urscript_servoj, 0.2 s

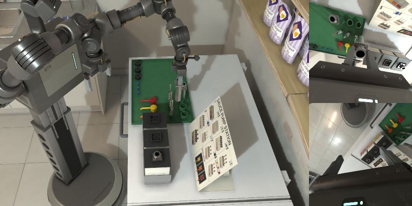R joints 136 -4 -88 112 -67 42 -145, 312 49 543, 0 0 -100, 0 100 0, 110. L joints 118 55 -125 103 -75 12 -6, 491 438 343, 1 1 -100, 62 -78 0, 33. Torso joints 937. Base. Camera 1050 -587 1434, -39 55 -74, 82 58 0
servoj([2.3818, -0.0663, -1.5310, 1.9543, -1.1735, 0.7250, -2.5233]) # right
rq_move(0) # right
servoj([2.0529, 0.9526, -2.1766, 1.8048, -1.3136, 0.2083, -0.1001]) # left
rq_move(180) # left
set_torso([0.937])
set_base([0.000, 0.000, 0.0000])

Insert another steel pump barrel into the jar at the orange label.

servoj([2.3813, -0.0662, -1.5315, 1.9542, -1.1733, 0.7242, -2.5236]) # right
servoj([2.0343, 0.8497, -2.1311, 1.8551, -1.2960, 0.2250, 0.0549]) # left
rq_move(191) # left
set_base([0.000, 0.000, 0.0005])
